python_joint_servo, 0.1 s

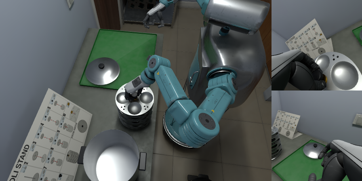R joints 98 73 -67 137 -90 60 -110, 400 -153 258, -10 54 -84, 98 18 0, 29, tips 17 17 107, 16 77 108, 6 44 74. L joints 144 58 -119 131 78 -89 97, 447 282 231, 0 0 -100, -87 -50 0, 15, tips 15 -28 124, 22 -58 126, 4 -57 126. Torso joints 282. Base. Camera 357 701 989, 10 -51 -86, -99 -15 -2
right.servo_j([1.710, 1.275, -1.164, 2.391, -1.571, 1.055, -1.925])
right.gripper.move(0.029)
right.move_thumb(0.017, 0.017, 0.107)
right.move_index(0.016, 0.077, 0.108)
right.move_middle(0.006, 0.044, 0.074)
left.servo_j([2.513, 1.018, -2.069, 2.278, 1.357, -1.550, 1.692])
left.gripper.move(0.015)
left.move_thumb(0.015, -0.028, 0.124)
left.move_index(0.022, -0.058, 0.126)
left.move_middle(0.004, -0.057, 0.126)
torso.move(0.282)
base.move(0.000, 0.000, 0.000)

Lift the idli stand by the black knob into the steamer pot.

right.servo_j([1.710, 1.276, -1.164, 2.392, -1.570, 1.055, -1.926])
right.move_thumb(0.016, 0.017, 0.107)
right.move_middle(0.006, 0.044, 0.073)
left.servo_j([2.514, 1.018, -2.068, 2.278, 1.359, -1.550, 1.692])
left.gripper.move(0.000)
left.move_thumb(0.016, -0.046, 0.119)
left.move_index(0.020, -0.045, 0.120)
left.move_middle(0.005, -0.049, 0.122)
